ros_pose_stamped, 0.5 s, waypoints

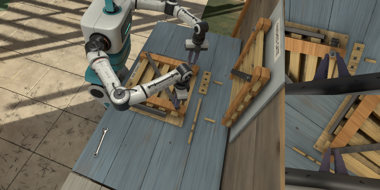R 494 -294 109, 0 0 -100, -33 95 0, 12. L 549 50 105, 0 0 -100, 97 23 0, 23. Base. Camera 453 -920 1023, -13 57 -81, 97 23 0
right_pose: {position: {x: 0.4943, y: -0.2937, z: 0.1085}, orientation: {x: -0.165, y: 0.986, z: 0.001, w: 0.001}}
right_gripper: {position: 0.0118}
left_pose: {position: {x: 0.5490, y: 0.0505, z: 0.1045}, orientation: {x: -0.622, y: -0.783, z: 0.001, w: 0.000}}
left_gripper: {position: 0.0234}
base: {forward: 0.0000, left: 0.0000, turn_left: 0.000}

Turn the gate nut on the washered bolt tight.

right_pose: {position: {x: 0.5018, y: -0.2852, z: 0.0969}, orientation: {x: -0.166, y: 0.986, z: 0.001, w: 0.003}}
right_gripper: {position: 0.0000}
left_pose: {position: {x: 0.5495, y: 0.0513, z: 0.0896}, orientation: {x: -0.622, y: -0.783, z: 0.001, w: -0.001}}
base: {forward: 0.0001, left: 0.0002, turn_left: 0.000}
